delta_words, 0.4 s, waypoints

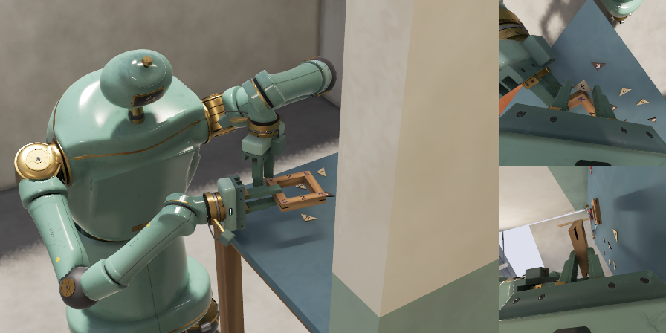R 32 854 1193, 95 0 31, -1 100 1, 19. L 8 842 1241, -2 100 0, 47 1 88, 39. Camera 1759, -1 55 84, 100 3 0

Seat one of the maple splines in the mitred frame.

R right 0 tipaway 0 close 10 L right 3 down 2 away 1 tipaway 0 close 10
